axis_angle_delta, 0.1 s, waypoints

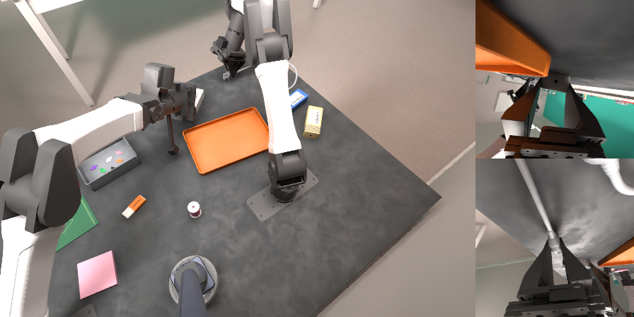R 498 -434 21, 2 43 -90, -100 4 -1, 19. L 426 -217 23, 48 -62 -62, 78 63 -4, 45. Camera -104 -39 630, 43 -30 -85, -57 -82 0

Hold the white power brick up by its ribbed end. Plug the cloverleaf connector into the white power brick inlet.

right position: 0.0 0.0 0.0; gripper: 0.9
left position: 0.1 -0.1 0.0; rotation: -0.76 -0.62 -0.20 0.5; gripper: 3.6
